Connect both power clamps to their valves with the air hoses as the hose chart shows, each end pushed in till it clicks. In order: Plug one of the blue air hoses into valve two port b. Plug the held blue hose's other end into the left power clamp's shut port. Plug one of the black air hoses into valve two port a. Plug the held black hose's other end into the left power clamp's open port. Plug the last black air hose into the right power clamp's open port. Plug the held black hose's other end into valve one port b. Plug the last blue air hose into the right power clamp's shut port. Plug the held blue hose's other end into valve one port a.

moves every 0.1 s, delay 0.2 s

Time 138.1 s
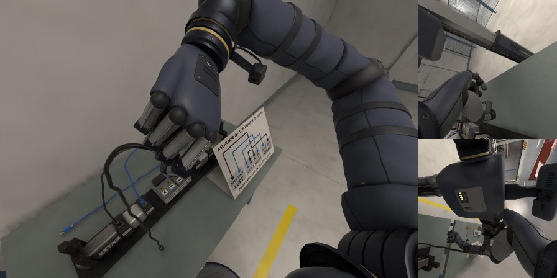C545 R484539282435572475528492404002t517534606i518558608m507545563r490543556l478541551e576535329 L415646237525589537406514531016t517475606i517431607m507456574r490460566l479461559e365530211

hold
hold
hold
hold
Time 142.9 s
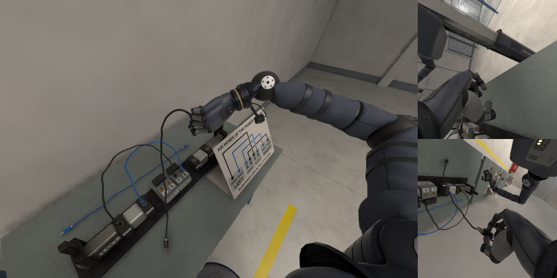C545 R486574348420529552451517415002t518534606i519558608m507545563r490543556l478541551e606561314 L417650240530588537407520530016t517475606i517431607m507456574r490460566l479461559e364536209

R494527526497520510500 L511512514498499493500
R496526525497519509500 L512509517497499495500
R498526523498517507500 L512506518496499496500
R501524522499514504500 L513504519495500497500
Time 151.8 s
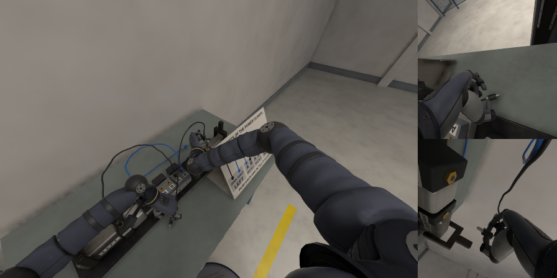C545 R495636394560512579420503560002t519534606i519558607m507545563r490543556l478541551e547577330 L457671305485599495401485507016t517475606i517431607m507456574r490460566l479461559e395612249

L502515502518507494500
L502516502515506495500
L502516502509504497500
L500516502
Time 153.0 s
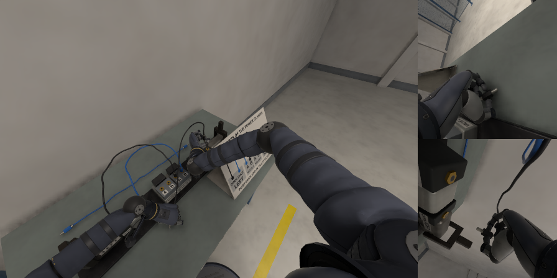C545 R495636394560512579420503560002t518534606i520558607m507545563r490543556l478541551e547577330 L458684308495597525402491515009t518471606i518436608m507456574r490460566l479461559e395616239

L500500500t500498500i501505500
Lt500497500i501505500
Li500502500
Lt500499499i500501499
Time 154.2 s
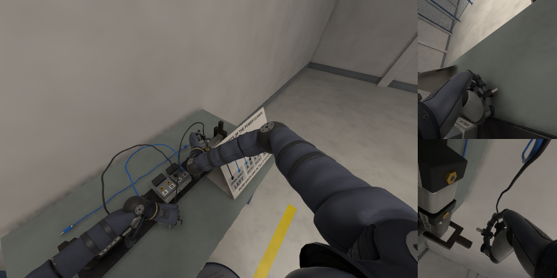C545 R495636394560512579420503560002t518534606i521558607m507545563r490543556l478541551e547577330 L458684308495597525402491515003t518467607i518442608m507456567r490460560l479460554e395616239

Lm500499498l500499498
hold
Lr500499499
hold
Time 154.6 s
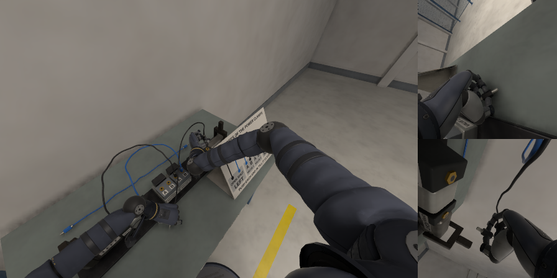C545 R495636394560512579420503560002t520534606i521558607m507545563r490543556l478541551e547577330 L458684308495597525402491515004t518467607i518442608m507455565r490459558l479459552e395616239

hold
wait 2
R499499499500502499500 L499496500t500493496i501508496l500500501
R497498498500503499500 L499491499t501487493i502513493
R497497497499503499500 L499482499501501498500t502484491i503516491m500500499l501500500
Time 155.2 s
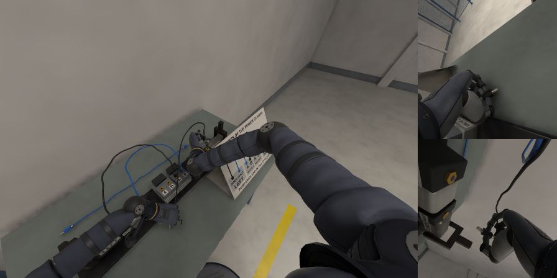C545 R495636394561512578421503561002t520534606i521558607m507545563r490543556l478541551e546577330 L458683308495597525402491515003t518467607i518442608m507455565r490458557l478459552e395616239

R499496498499504499500e498503499 L499473499502502495500r500499499l500500499
R499494500500504498500e499505498 L497467498504502493500t502483491i503516491m500500498
R500494501500503498500e500504499 L495463495506503491500l500500499
R501492502500503498500 L493460493508504489500
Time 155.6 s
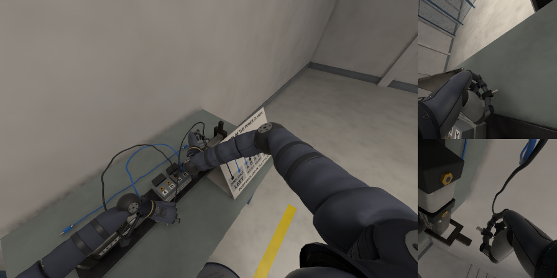C545 R495634393566511574425506566002t520534606i521558607m507545563r490543556l478541551e545578330 L458670307503595530401498517002t517466606i519443608m507455563r490457557l478459552e390613237

R501491502 L492458492509504488500
R500490502500501499500 L492456492511503488500
R501490502500501498500 L492455491512503489500
R501489501 L492455492513503490500
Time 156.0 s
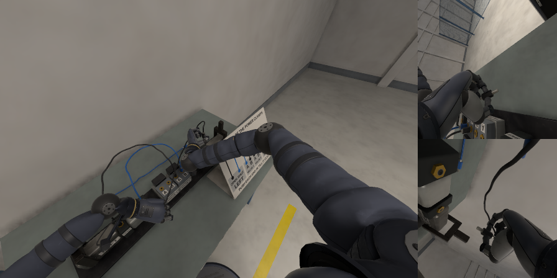C545 R495630394568510573427507568002t520534606i521558607m507545563r490543556l478541551e545577330 L455654305519589541403510522002t517466606i519443608m507455563r490457557l478459551e381605228

R501488501499501499500 L493456494514502492500
R501489501499501499500 L494458496514501494500
R502490501 L494461499515500495500
R502491501500500499500 L495466503515498496500
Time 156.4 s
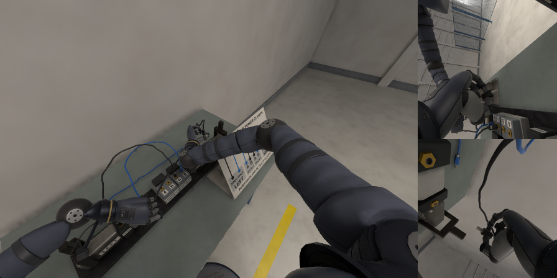C545 R495625394569509572428510568002t520534606i521558607m507545563r490543556l478541551e546574331 L452631303531574559406517529002t517466606i519443608m507455563r490457557l478459551e374596218

R501492501 L497471507515496498500
R501495501 L498477512516494499500
R501498502499501500500 L498482516516493500500
R501500502 L499489519516491500500
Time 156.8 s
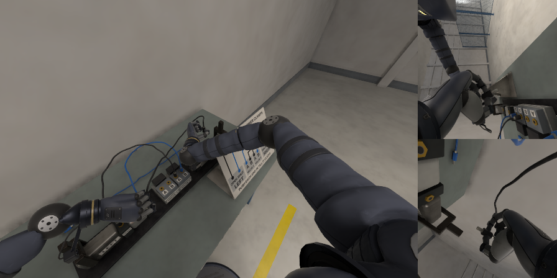C545 R496622395569508572428510568002t520534606i521558607m507545563r490543556l478541551e547572332 L450619307528558577404513525002t517466606i519443608m507455563r490457557l478459551e372591212

R501502501500501501500 L500495521516490500500
R501505500500501501500 L500501522516489501500
R500508500500501501500 L501506523515489501500
R500510500500501502500 L502511524513489500500
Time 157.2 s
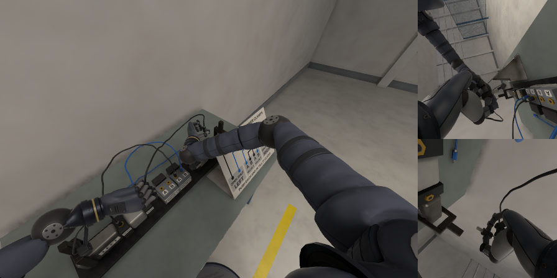C545 R496624395570510571429510570002t520534606i521558607m507545563r490543556l478541551e547573332 L450617317515538591401507513002t517466606i519443608m507455563r490457557l478459551e375596211

R500511499501500502500 L501515524511488500500
R500513499501499502500 L502520525509487500500
R501515498501498503500e498507498 L503523525508487501500
R502517499502497503500 L503525526507485501500
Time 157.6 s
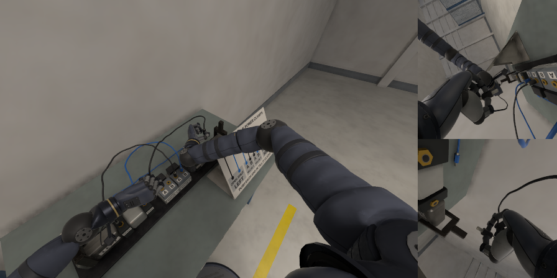C545 R496628395570511571429508570002t520534606i521558607m507545563r490543556l478541551e546576330 L450623327500524597400506498002t517466606i519443608m507455563r490457557l478459551e388611211

R502517500503496503500 L503527526506484501500
R504518502503495504500 L503528525504483501500
R506519505503494504500 L503527523503482501500t504483491r499499499
R508518508503494503500 L504525520502483500500
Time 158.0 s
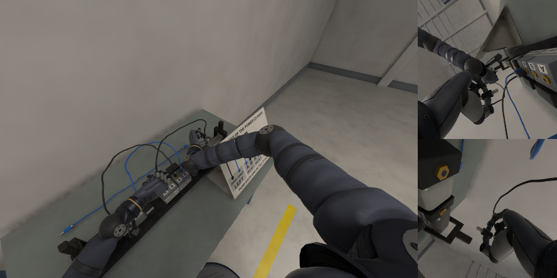C545 R497637395564512576424500565002t520534606i521558607m507545563r490543556l478541551e547580329 L450635340474515595404506473002t517466606i519443608m507455563r490457557l478459551e414628211

R508517509502495503500 L504522517502486500500
R504510506501497502500 L502514510
L500505502500498500500
hold
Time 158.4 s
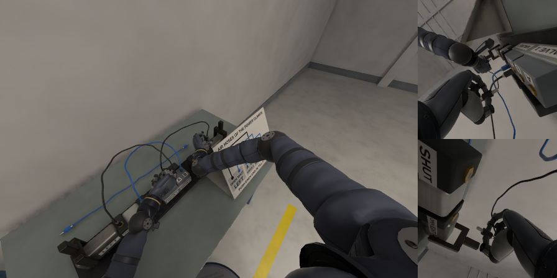C545 R499643398559512580420496560002t520534606i521558607m507545563r490543556l478541551e548584328 L450643345459512590409507458002t518466606i519443608m507455563r489457556l478459551e434634213

R499499499
hold
hold
R501500501 L501500501
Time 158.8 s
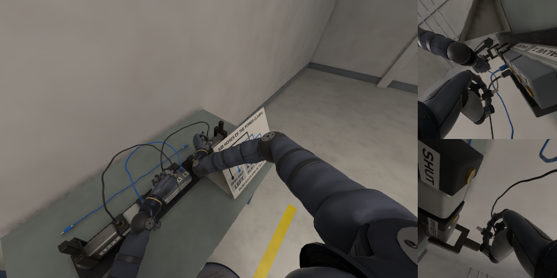C545 R499642398559512580420496560002t520534606i521558607m507545563r490543556l478541551e549584328 L451643345459513590410507458002t518466606i519443608m507455563r489457556l478459551e436634214

R501500501
hold
hold
hold
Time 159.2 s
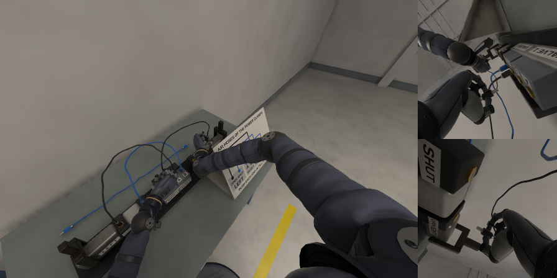C545 R499643399559512580420496560002t520534606i521558607m507545563r490543556l478541551e549584328 L451643345459513590410507458002t518466606i519443608m507455563r489457556l478459551e436634214

hold
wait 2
R500501499 L500501500
R500507499501500499500 L501507500501499500500
R500514499 L501514500503499501500
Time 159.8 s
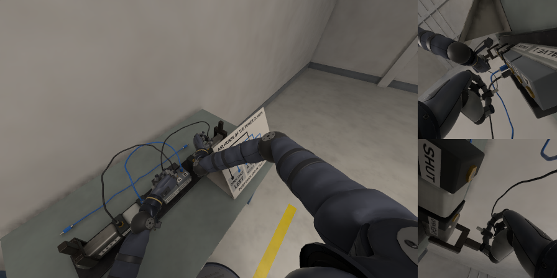C545 R499643399559512580420496560002t520534606i521558607m507545563r490543556l478541551e549584328 L451643345459513590410507458002t518466606i519443608m507455563r489457556l478459551e436634214

R500519499501500499500 L501520500504500501500
R500522499e493519490 L500522500503500500500
R500519500501500500500e494518490 L499519500502500500500
R500515499 L500515500
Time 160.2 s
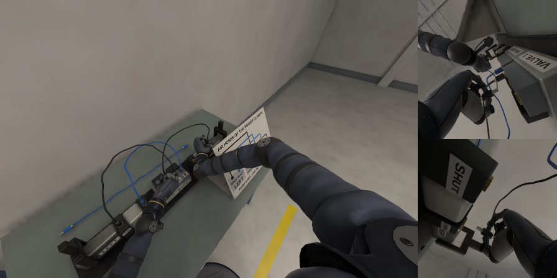C545 R500650398560510580420496560002t520534606i521558607m507545563r490543556l478541551e546591324 L451650345458508590410508457002t518466606i519443608m507455563r489457556l478459551e429633216

R501511500 L500511500
R501509500 L500508500
R500506500 L500506500
R499505500 L500505500
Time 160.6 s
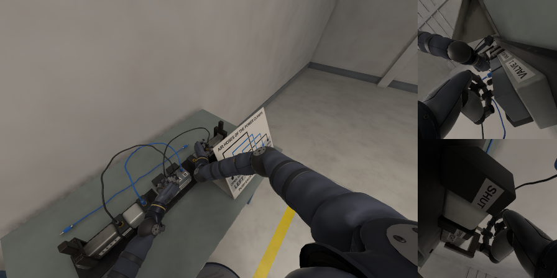C545 R500656398559509580420496560002t520534606i521558607m507545563r490543556l478541551e543595322 L451656345458507590410508458002t518466606i519443608m507455563r489457556l478459551e426632218

R499504499
hold
hold
hold
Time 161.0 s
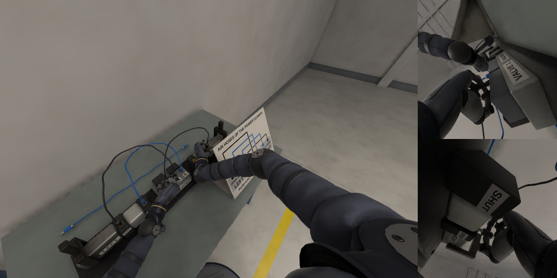C545 R500657398559509580420495560002t519534606i520558608m507545563r490543556l478541551e543596322 L451657346458507590410508458002t518466606i519443608m507455563r489457556l478459551e426632219

R501505500 L500505500
R501508500 L500508500
R500511499 L499510500
R500511500 L499510500
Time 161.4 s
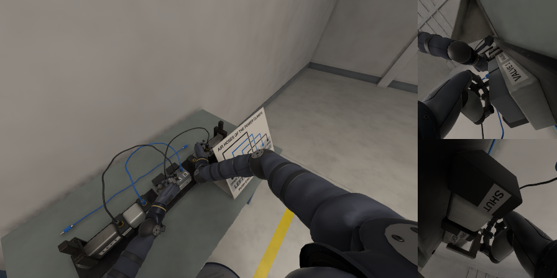C545 R500658399559509580420495560002t519534606i520558608m507545563r490543556l478541551e542597321 L451658346458507591410508458002t517466606i519443608m507455563r489457556l478459551e425632219

R501512499 L499512500
R502514499 L498514500
R502515500 L498515500
R501515499 L498516500
